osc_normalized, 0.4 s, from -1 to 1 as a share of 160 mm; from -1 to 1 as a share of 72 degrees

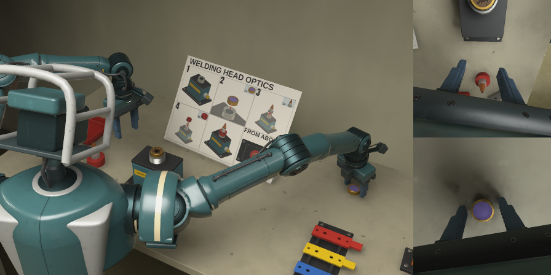R 420 -752 18, 16 -21 -96, -82 -57 -1, 54. L 434 -52 181, 1 0 -100, -79 61 -1, 54. Base. Camera -704 -343 999, 81 4 -59, 6 -100 2

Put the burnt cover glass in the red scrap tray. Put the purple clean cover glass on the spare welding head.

[0.000, 0.000, 0.000, 0.000, 0.000, 0.000, 0.01, -0.221, -0.473, -0.056, 0.001, -0.001, -0.087, 0.02, 0.000, 0.000, 0.000]
